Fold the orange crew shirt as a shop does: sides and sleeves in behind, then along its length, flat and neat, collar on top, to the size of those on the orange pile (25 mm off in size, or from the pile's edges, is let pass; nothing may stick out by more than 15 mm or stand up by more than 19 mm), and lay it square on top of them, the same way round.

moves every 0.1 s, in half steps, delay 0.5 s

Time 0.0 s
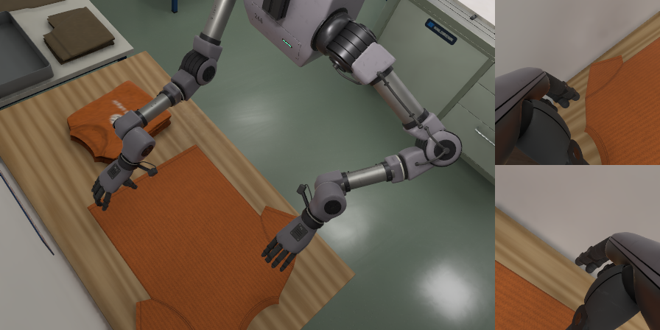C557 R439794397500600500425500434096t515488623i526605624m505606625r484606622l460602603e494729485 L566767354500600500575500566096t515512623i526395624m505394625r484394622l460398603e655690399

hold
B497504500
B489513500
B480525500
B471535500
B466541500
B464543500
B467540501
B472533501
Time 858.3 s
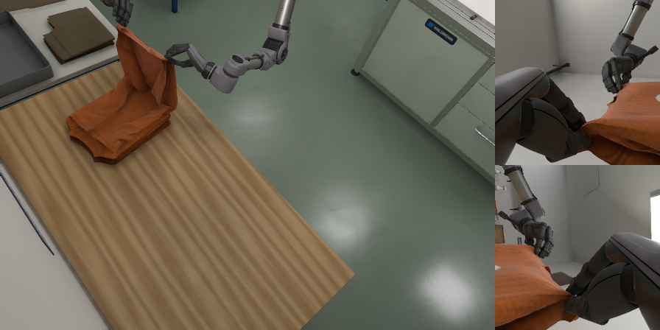C557 R419754557512523403575435493000t515537625i521552626m505551627r489547621l472548610e443769665 L466754519403523492522565428000t515463625i521448626m505449626r489453621l472452610e568769564

hold
hold
hold
hold
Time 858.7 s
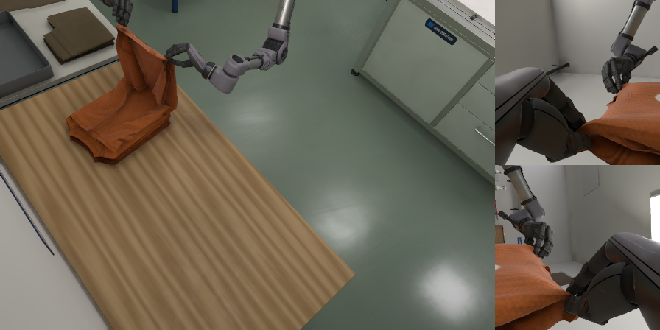C557 R419754557512523404575435493000t515537625i521552626m505551627r489547621l472548610e442769665 L466754519403523492522565428000t515463625i521448626m505449626r489453621l472452610e568769564

hold
hold
hold
hold
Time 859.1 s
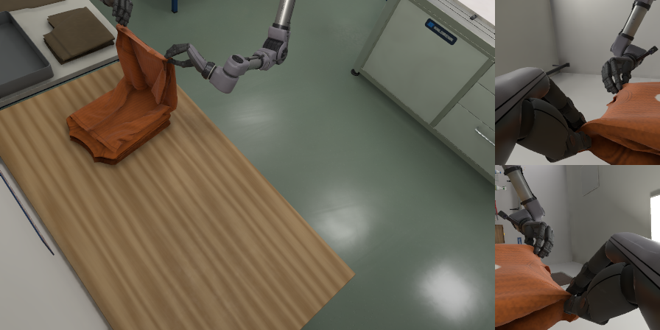C557 R419754557512523403575435493000t515537625i521552626m505551627r489547621l472548610e442769665 L466754519403523492522565428000t515463625i521448626m505449626r489453621l472452610e568769564

hold
hold
hold
hold
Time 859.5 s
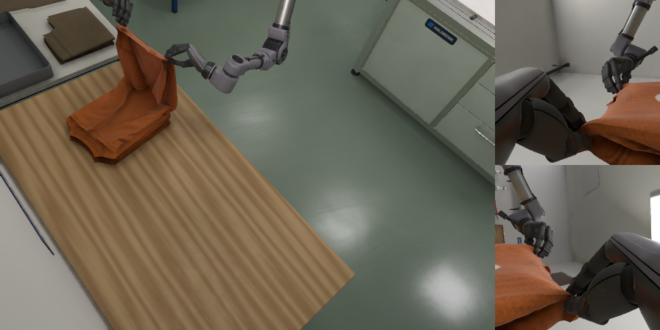C557 R419754557512523403575435493000t515537625i521552626m505551627r489547621l472548610e442769665 L466754519403523492522565428000t515463625i521448626m505449626r489453621l472452610e568769564

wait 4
R514506518498500502500 L514506518498500502500
R528512536496500504500 L528512534494500504500
R535518544494500504500 L535516542494500504500
R532514540494500504500 L532514540496500504500
R530512538494500504500 L530512540494500504500m500510495
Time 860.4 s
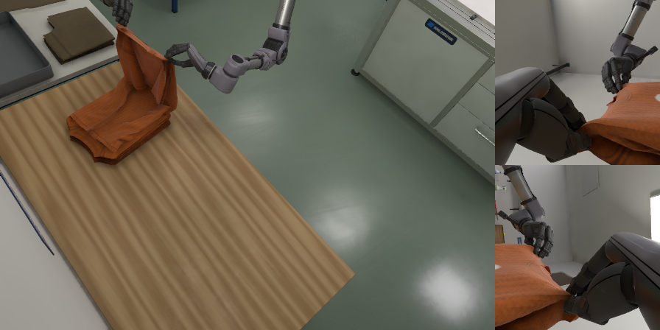C557 R419754557512523403575435493000t515537625i521552626m505551627r489547621l472548610e442769665 L466754519403523492522565428000t515463625i521448626m505449626r489453621l472452610e568769564

R532514540494500504500 L532514540494500504500
R535514542494500504500 L534516540496500506500
R535516542494500504500 L535516542496500506500
R533526542494500504500 L535524542494500504500
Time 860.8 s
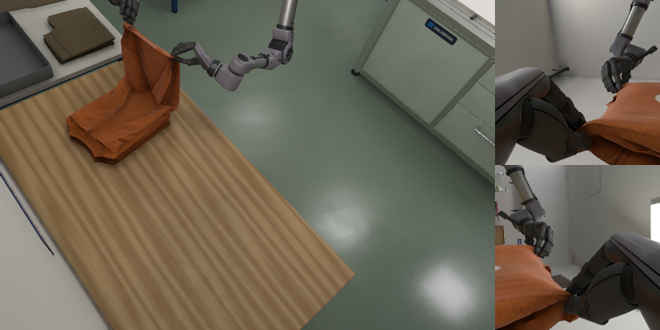C557 R425757565511520403577437495000t515537625i521552626m505551627r489547621l472548610e446773676 L472757527403520491520563425000t515463625i521448626m505449626r489453621l472452610e577773569

R535534544494498504500 L535534544492500506500
R537538546492498506500 L537540546492500506500
R537540546492500506500 L537540544492502506500
R537540544494500506500 L537538544494502506500
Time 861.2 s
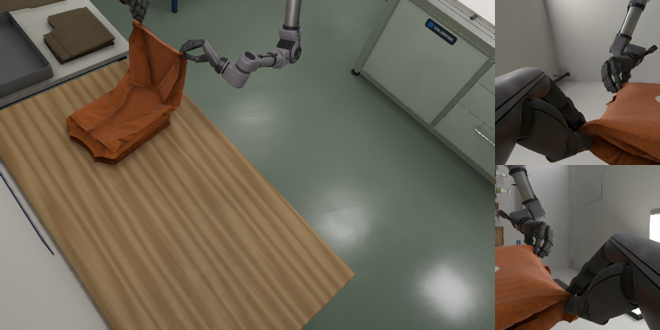C557 R432760574510516402579439498000t515537625i521552626m505551627r489547621l472548610e450775687 L480760535402516489518561423000t515463625i521448626m505449626r489453621l472452610e587775575

R537538542494500506500 L537538544494500506500
R533536542494498504500 L533538542494500504500
R530536540494498504500 L530536540494502504500
R530536538494500504500 L530534538496502504500
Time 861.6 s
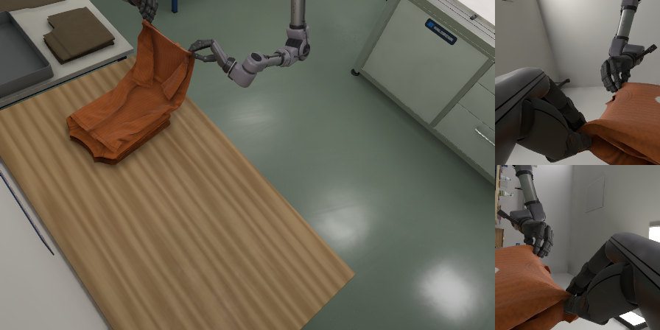C557 R440767583509512401582442501000t515537625i521552626m505551627r489547621l472548610e455775699 L487767545401511489516557419000t515463625i521448626m505449626r489453621l472452610e598776583

R532536538496500504500 L532536538496500504500
R532534538496498504500 L532536538494500504500
R528532536496498504500 L528532536
R520522526498500502500 L520522524498500502500
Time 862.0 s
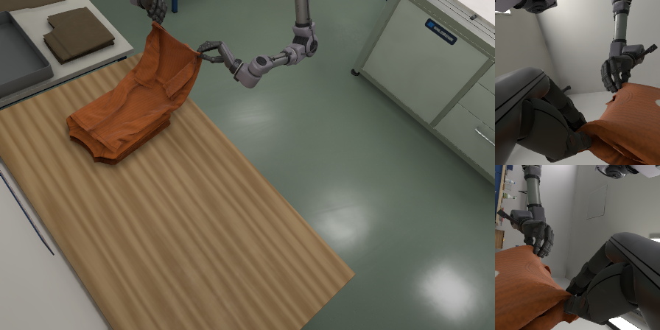C557 R447775592509507401584446504000t515537625i521552626m505551627r489547621l472548610e460775708 L495775554401507488514554417000t515463625i521448626m505449626r489453621l472452610e606776590

R510510514 L512510512
R506506508498500502500 L508506508498502500500
R508506510 L508506510
R510508512 L510508512498500500500
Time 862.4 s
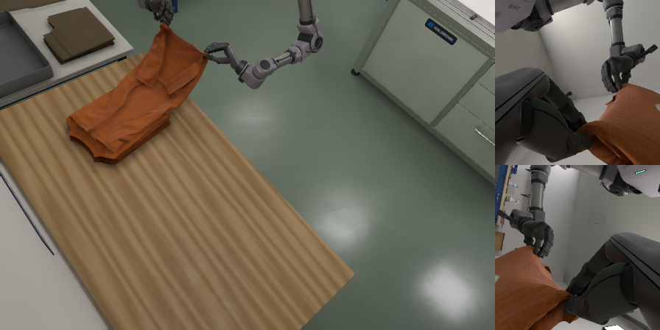C557 R454783601509504400585448506000t515537625i521552626m505551627r489547621l472548610e465774715 L501783563401504488512552415000t515463625i521448626m505449626r489453621l472452610e612775597

R510508514 L510508514
R510510514498500502500 L510508514498500502500
R510508514 L510508514
R510508514 L510508512
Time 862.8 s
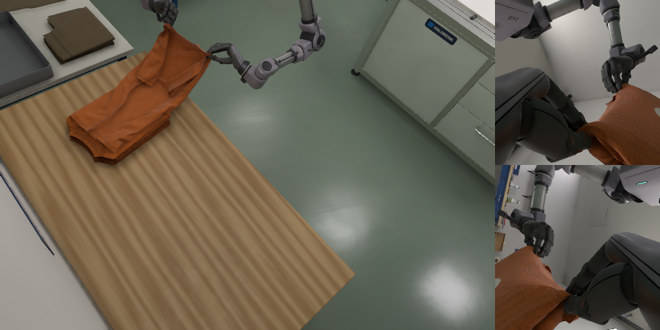C557 R457785603509503400586449506000t515537625i521552626m505551627r489547621l472548610e467774718 L504785565401503488512551415000t515463625i521448626m505449626r489453621l472452610e614774598

R510508512 L510508512
R508506510498498500500 L510508510498500502500
R506504508 L508506508
R504502504500500502500
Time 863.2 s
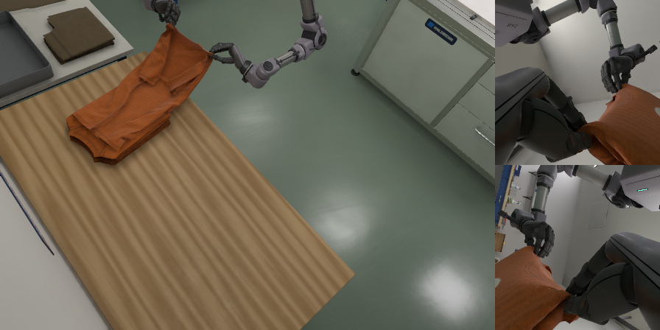C557 R459787606509502400586450506000t515537625i521552626m505551627r489547621l472548610e468773720 L506787568401502488511550414000t515463625i521448626m505449626r489453621l472452610e615774600

R502502502
R500500502500500500500
hold
R500500500
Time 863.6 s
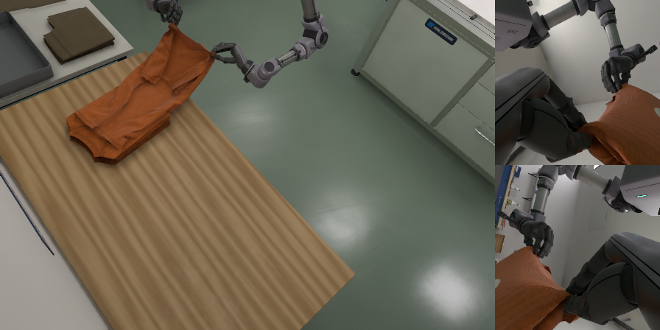C557 R461788608509501400586450508000t515537625i521552626m505551627r489547621l472548610e469772721 L508788570401501488511549413000t515463625i521448626m505449626r489453621l472452610e617773602

hold
hold
hold
hold
R490486488502500498500 L492486488502500498500
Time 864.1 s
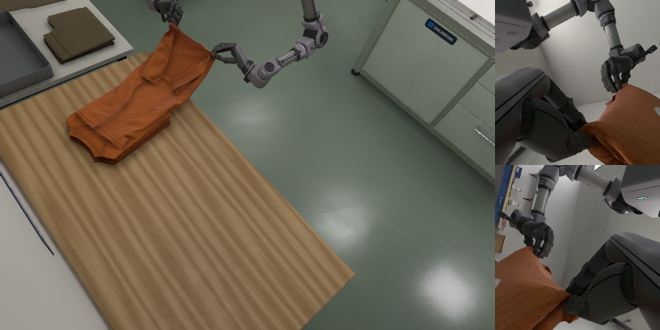C557 R461788609509501400587451507000t515537625i521552626m505551627r489547621l472548610e469772722 L508788571401501488511549413000t515463625i521448626m505449626r489453621l472452610e617773602

R480474476504500498500 L482472476504500496500
R474468470504500498500 L476466470504500496500
R476468470504500496500 L476468470504500498500
R478468472504500496500 L478470472504500498500
R476468472504502496500 L478468470504500496500
